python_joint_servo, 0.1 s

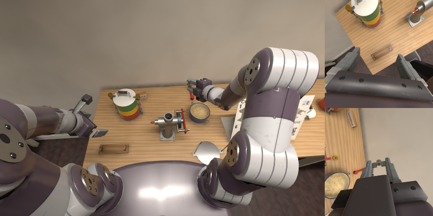R joints 15 7 34 119 -53 -50 -64, 506 -170 339, 80 41 -44, 45 8 89, 35. L joints 33 -15 11 147 46 27 63, 301 258 342, 42 -12 -90, -65 -73 -21, 94. Torso joints 899. Base. Head -3 56. Camera 12 -4 864, 56 -3 -83, -5 -100 0
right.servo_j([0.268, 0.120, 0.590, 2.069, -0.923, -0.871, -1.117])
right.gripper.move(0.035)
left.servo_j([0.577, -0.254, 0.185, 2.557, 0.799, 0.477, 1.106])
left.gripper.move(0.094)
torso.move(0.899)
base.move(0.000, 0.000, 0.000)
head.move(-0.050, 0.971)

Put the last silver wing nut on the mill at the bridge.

right.servo_j([0.296, 0.242, 0.638, 1.932, -1.058, -1.051, -1.293])
right.gripper.move(0.000)
left.servo_j([0.575, -0.253, 0.184, 2.557, 0.798, 0.476, 1.109])
